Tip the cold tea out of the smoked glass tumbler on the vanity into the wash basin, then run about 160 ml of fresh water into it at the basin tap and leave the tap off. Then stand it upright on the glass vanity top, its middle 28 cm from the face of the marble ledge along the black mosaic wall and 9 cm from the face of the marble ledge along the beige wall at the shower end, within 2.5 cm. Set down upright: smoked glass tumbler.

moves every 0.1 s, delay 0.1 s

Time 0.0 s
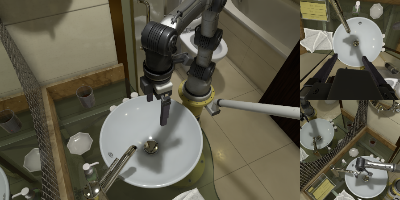C552 R501630337500600500459500591080e541576398

hold
R498501503499500501500
R494504507497501502500
R486508514494503504500
R478513523492504506500
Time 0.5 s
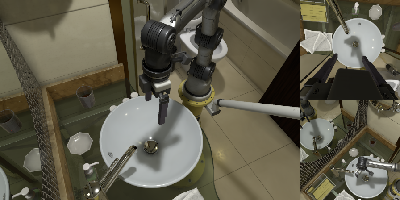C552 R499631339497600497461502592080e542575400

R471517531490505510500
R467520536488506513500
R464522539488506515500
R463522540489506518500
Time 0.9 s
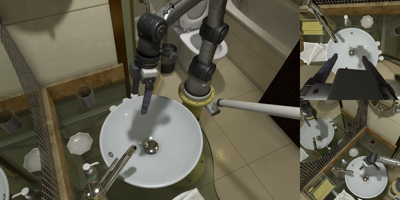C552 R486639354481596481467512594080e549573414

R462522541491507520500
R462522541493507521500
R463523540495506523500
R463523540497506524500
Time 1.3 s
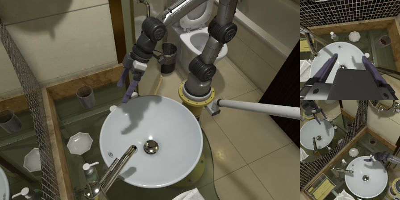C552 R470649371452583472472515595080e560574422

R464523539498505525500
R466522537500505525500
R468523538502506524500
R468525539504506521500
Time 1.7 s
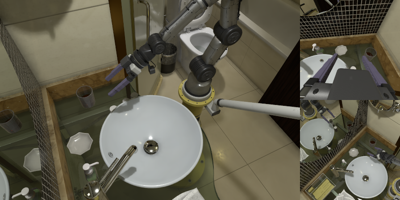C552 R455659388423559476475507597080e559577420

R469530539504507514500
R470535537502507506500
R472540534500505502500
R474544530500503501500
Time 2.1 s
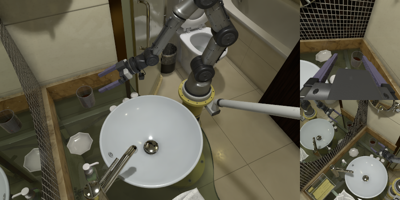C552 R442673404412546486484500599080e539582417

R479545523500500500500
R484544515500498500500
R490536509500497500500
R495524504
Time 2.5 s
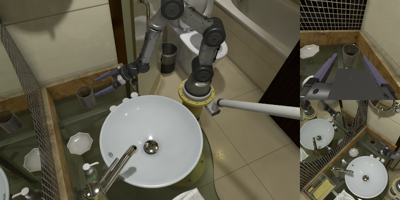C552 R433694414412545484482500598080e512597422

R498513501500499500500
R499505500
hold
hold
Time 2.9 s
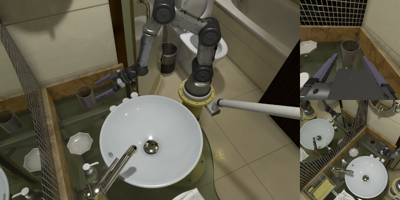C552 R432697414412545483481500598080e509600423

R494502499
R487506498
R479510496
R474513495
R473514494
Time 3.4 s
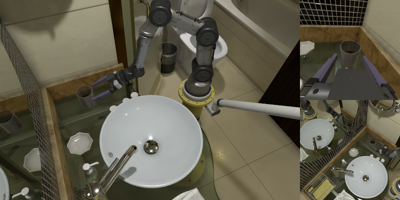C552 R427700413412545483481500598080e505602422

R473513494
R474513495
R475513496
R480511496
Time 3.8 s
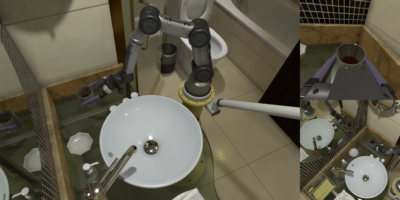C552 R415706411412545483481500598080e496610421

R485508497
R492504498
hold
hold
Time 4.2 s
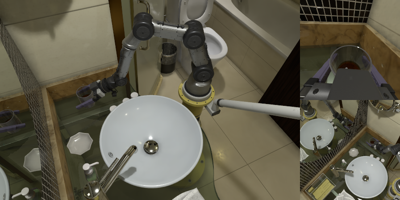C552 R408710409412545483481500598080e491614420

R500500501500500500494
hold
R500500500500500500494
hold
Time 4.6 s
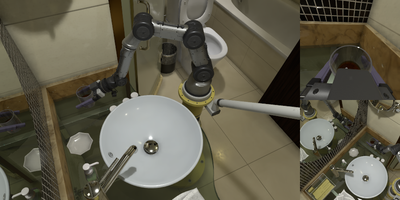C552 R408710409412545483481500598074e491614420

hold
hold
R500492500500500500494
R500482500
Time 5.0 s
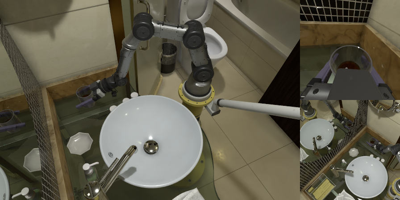C552 R408710409412545483481500598073e491614420

R499467500
R500456499
R502449497501498500500
R506450494502496500500
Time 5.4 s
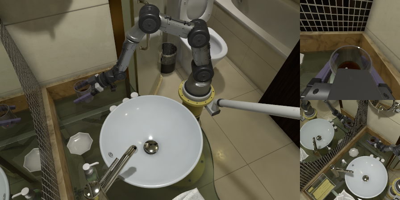C552 R408697409412545483481500598073e498605419

R515459486504492501500
R524469476506487502500
R532479468507482502500
R536487463508479503500
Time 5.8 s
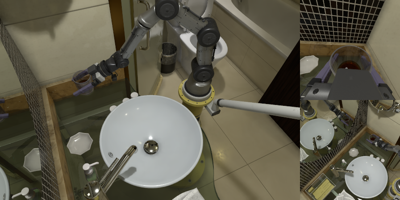C552 R415679403414545475469494595073e512592419

R539493460509477504500
R540497460509477505500
R541500460509477505500
R542502460508477506500
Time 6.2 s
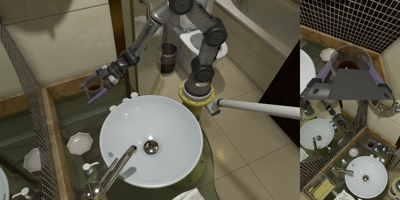C552 R431675386423545455442479578073e522587417

R542503460508476507500
R541504460509476508500
R541504460509475509500
R542505461509475511500
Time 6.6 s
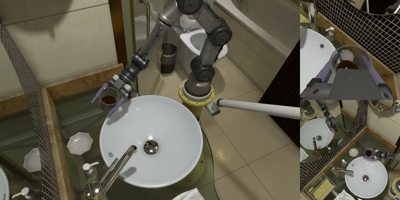C552 R449676369438545436422463550073e528586415

R540506463510475514500
R536507465511475517500
R528508472512476521500
R520510480513479524500
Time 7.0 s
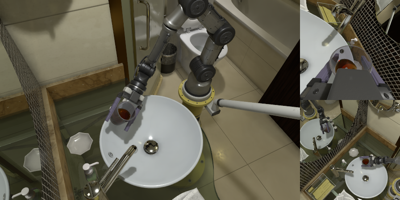C552 R467679352455545423420441512073e530587412

R511511487514481526500
R504510493514483527500
R501508497512486525500
R501505498510488522500
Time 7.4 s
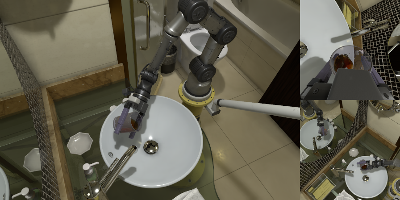C552 R472684346461546420455415473073e531592409

R501503498510489520500
R500502499510489519500
R500502500510489519500
R500501500509489520500
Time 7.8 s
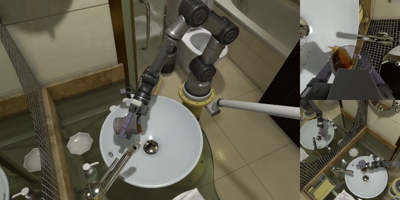C552 R473685345461546420484411457073e532594410

R500501500510489521500
R500501501511488521500
R500500501511487522500
R500499500511487524500
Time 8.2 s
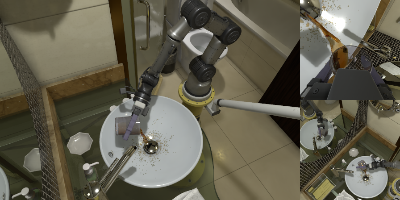C552 R473686345461546420520419444073e534596410

R500500500510489520500
R500500500507492515500
R500500500504495508500
R500499500
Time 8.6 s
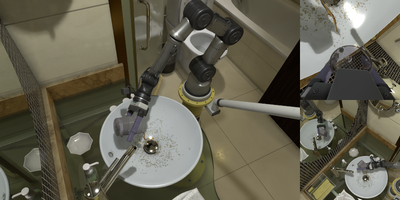C552 R473686345461546420551439440073e536598411

hold
hold
hold
R499498499497503495500
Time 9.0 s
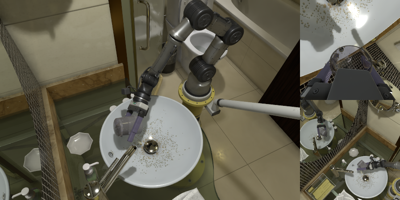C552 R473686345461546420553440440073e537598411

R497495498494505488500
R495490496490509477500
R493486494486513467500
R491484493484516460500
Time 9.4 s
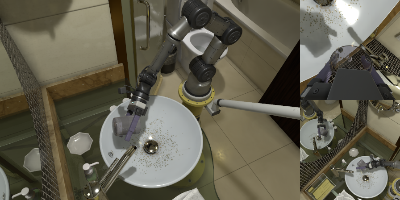C552 R471684344463546419535426442073e534596411

R490483493483517457500
R490483492484517456500
R490482490485516456500
R489482488488514456500
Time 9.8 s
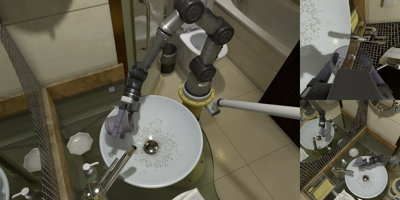C552 R467676341472546416469412463073e526590409

R489481485490512458500
R489482482492509463500
R489484480494505467500
R488483474497500470500
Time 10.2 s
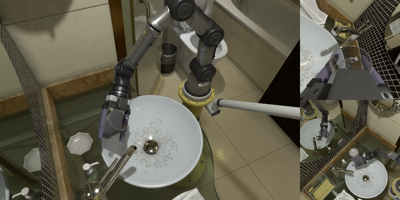C552 R462669334485546412418445485073e519587406

R487481466499496472500
R488482462501493476500
R490484463502492480500
R495488467502493485500
